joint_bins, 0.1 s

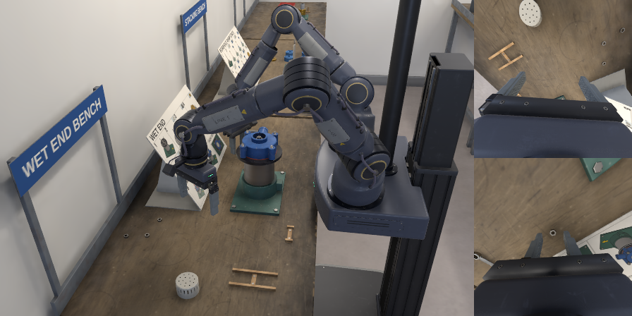R joints 2 47 -5 100 -30 35 52, 479 -228 34, 0 0 -100, 53 85 0, 42. L joints 28 29 25 94 -37 63 -110, 479 313 182, 0 0 -100, 84 -54 0, 110. Torso joints 527. Base. Camera 181 1218 888, 18 -84 -52, -98 -19 -3

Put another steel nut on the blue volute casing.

133 128 134 128 121 130 104 98 128 128 128 128 128 128 128 255 128 128 128 128
